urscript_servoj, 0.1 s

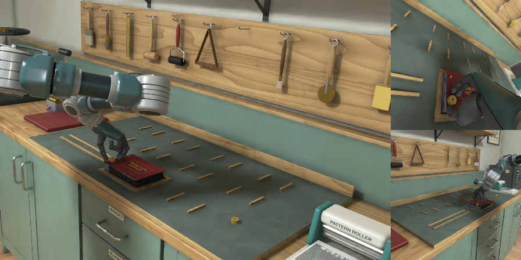R joints 73 59 -100 127 37 -99 127, 436 -240 72, 2 -1 -100, 58 -81 2, 29, tips 15 26 124, 24 70 125, 7 70 125, -10 41 59, -22 41 53. Torso joints 710. Base. Camera -762 -842 612, 92 24 -31, 28 -96 6
servoj([1.2708, 1.0285, -1.7464, 2.2170, 0.6414, -1.7335, 2.2244])
rq_move(178)
set_thumb([0.015, 0.026, 0.124])
set_index([0.024, 0.070, 0.125])
set_middle([0.007, 0.070, 0.125])
set_ring([-0.010, 0.041, 0.059])
set_little([-0.022, 0.041, 0.053])
set_torso([0.710])
set_base([0.000, 0.000, 0.0000])

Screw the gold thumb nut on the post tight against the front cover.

servoj([1.3089, 1.1743, -1.8268, 2.2943, 0.4815, -1.4373, 1.8739])
rq_move(175)
set_thumb([0.016, 0.025, 0.124])
set_ring([-0.010, 0.041, 0.063])
set_little([-0.021, 0.039, 0.057])
set_base([0.000, 0.000, -0.0003])
